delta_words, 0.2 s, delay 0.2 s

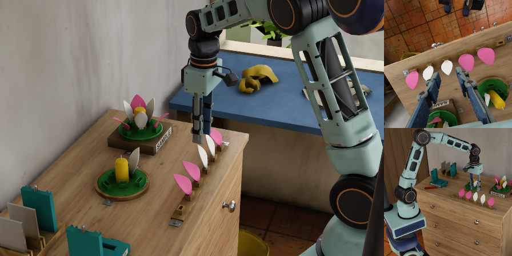R 27 725 1255, -1 100 1, -41 1 -91, 38. Base. Camera 853, 0 50 87, 100 0 0

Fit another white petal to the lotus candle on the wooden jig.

R right 7 down 18 away 1 ccw 4 B500500500
